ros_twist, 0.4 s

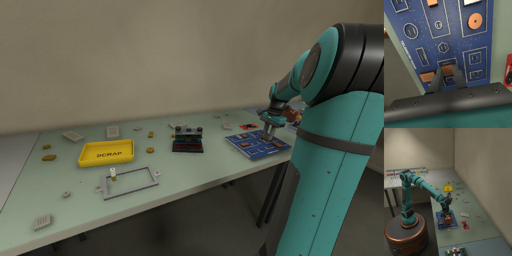R 407 -567 45, 0 0 -100, 98 -21 0, 24. Base. Camera 80 245 436, 67 -60 -44, -64 -77 8

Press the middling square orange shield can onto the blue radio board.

twist: {linear: {x: -0.001, y: 0.000, z: -0.038}, angular: {x: 0.00, y: 0.00, z: 0.00}}
gripper: {position: 0.000}
cmd_vel: {linear: {x: 0.000, y: 0.000}, angular: {z: 0.000}}
